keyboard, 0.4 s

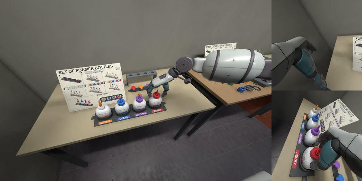R 146 455 439, 0 100 1, -100 0 9, 67, tips 22 14 153, 34 101 155, 8 101 155. L -563 176 257, 0 100 -1, 84 -1 -54, 119, tips 21 14 152, 30 -130 154, 6 -130 154. Base. Head -14 44. Camera 578, 0 69 72, 100 0 0

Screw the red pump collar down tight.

R> q36 x6 thumb 0 6 0 index 0 -2 0 middle 1 -2 0
